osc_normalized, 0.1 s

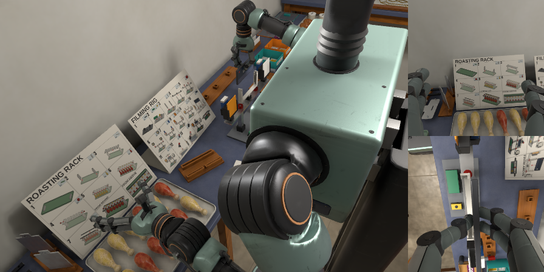R 477 -545 328, 4 -2 -100, 100 -5 4, 1, tips 0 -9 145, 12 9 146, -12 9 146. L 452 237 383, 98 -7 -18, -10 -99 -11, 126, tips 0 75 145, 12 -74 147, -12 -74 147. Base. Camera -2 448 1000, 43 -58 -69, -85 -51 -11

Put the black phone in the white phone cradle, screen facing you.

[-0.034, 0.007, -0.007, -0.001, -0.005, 0.000, 1.00, 0.000, 0.000, 0.000, 0.000, 0.000, 0.000, 0.000, 0.000, 0.000, 0.002, 0.000, -0.001, 0.000, 0.000, 0.000, -1.00, 0.000, 0.000, 0.000, 0.000, 0.000, 0.000, 0.000, 0.000, 0.000, 0.000, 0.000, 0.000]
